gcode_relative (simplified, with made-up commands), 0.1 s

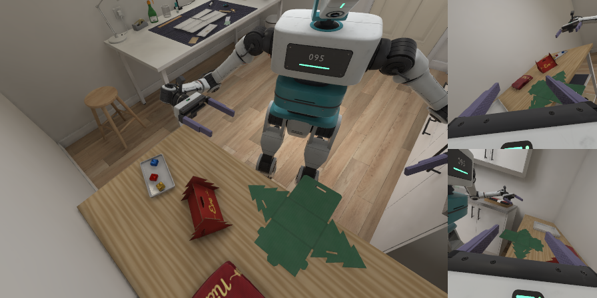R 413 -246 250, 19 98 -11, 98 -17 14, 128. L 447 368 263, 62 -78 -11, -75 -55 -37, 128. Base. Camera 879 31 775, -54 -32 -78, -42 90 -9

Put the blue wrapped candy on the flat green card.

T1 G91 G1 X6.6 Y-13.5 Z-6.3 A-1.6 B1.9 C-3.0 S128.0
T2 G91 G1 X4.8 Y-1.1 Z-3.5 A0.8 B2.0 C0.1 S128.0
